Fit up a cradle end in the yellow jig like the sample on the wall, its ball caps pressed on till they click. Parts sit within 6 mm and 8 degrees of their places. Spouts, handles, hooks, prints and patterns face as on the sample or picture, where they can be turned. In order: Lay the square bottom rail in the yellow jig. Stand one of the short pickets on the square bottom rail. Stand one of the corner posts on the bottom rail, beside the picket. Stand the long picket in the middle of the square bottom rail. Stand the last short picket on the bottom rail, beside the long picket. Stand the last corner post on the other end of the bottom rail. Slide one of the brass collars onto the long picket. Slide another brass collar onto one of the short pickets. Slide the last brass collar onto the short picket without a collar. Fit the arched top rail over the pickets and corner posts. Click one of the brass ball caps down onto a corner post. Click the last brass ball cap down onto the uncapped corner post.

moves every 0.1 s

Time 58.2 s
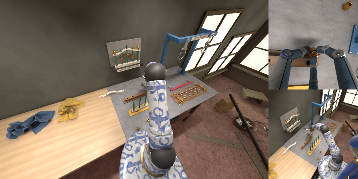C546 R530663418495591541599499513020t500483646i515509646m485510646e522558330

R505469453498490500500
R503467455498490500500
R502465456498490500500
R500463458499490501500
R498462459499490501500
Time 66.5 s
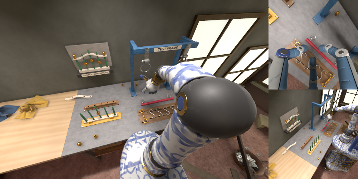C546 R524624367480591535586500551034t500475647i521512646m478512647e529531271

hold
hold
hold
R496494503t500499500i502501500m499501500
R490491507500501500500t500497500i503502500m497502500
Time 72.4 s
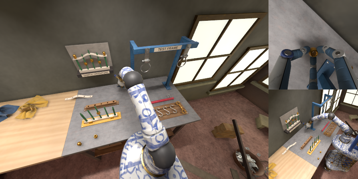C546 R466667421484591537592500540020t500483646i516509647m484509646e497568331

R495478449499491499500
R495477450498491499500
R493477451498491500500
R492475451498491500500
R491474452499490500500
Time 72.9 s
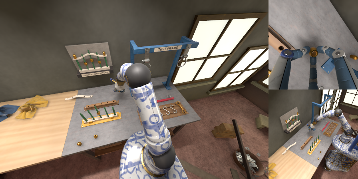C546 R463655396479592533584500554020t500483646i516509646m484509646e503549314

R489474453499490500500
R488473453499490500500
R488472454499491500500
R487472454499491500500
R485472455499491500500
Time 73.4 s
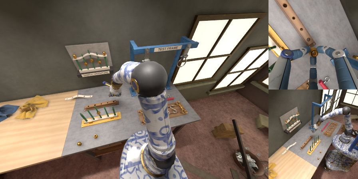C546 R457641372473592530574500567020t500483646i516509646m484509646e510538296

R484473455499491500500
R483475455500492500500
R483477454500492501500
R483483454500492501500
R485492458500493500500
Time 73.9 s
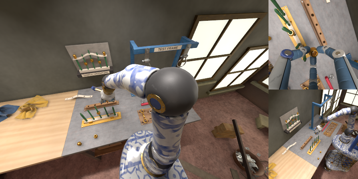C546 R448629348469591526563500577020t500483646i515509646m484509646e517533280

R489503470499495500500
R494510484m512495495
R498509494
hold
R500500499
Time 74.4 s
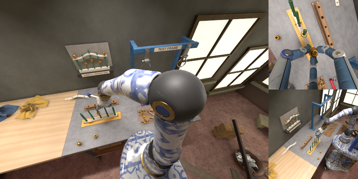C546 R445632339468591524560500580020t500483646i516509646m484509647e518532278

hold
R500501500
R500505500
R500510500
R499515500
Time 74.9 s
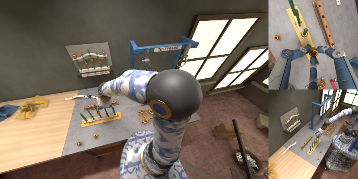C546 R445635339468592524560500580020t500483646i516509646m484509647e517532279

R500519500
R500527500
R500535500
R500538500
R501536500
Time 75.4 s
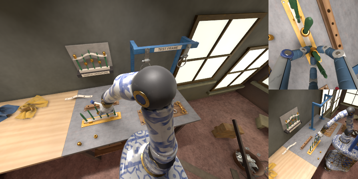C546 R445651339468592524560500580020t500483646i516509646m484510647e510535286

R501527500
R500519500
R500509500
R500503500501499500500t500505498i493495497m508496496
Rt500506498i491495496m508495496
